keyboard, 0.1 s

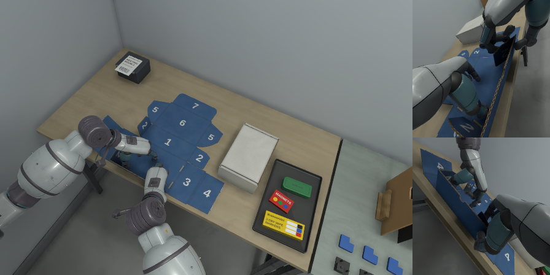R -88 936 392, 14 96 26, 5 -27 96, 17, tips 24 32 133, 26 85 135, 9 54 93. L -179 965 501, 1 100 0, -96 1 -29, 55, tips 22 -6 153, 21 -108 155, 8 -54 86. Base. Camera 987, 7 84 54, 100 -8 0

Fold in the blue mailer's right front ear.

R> a3 f1 k1 q5 l1 L> x15
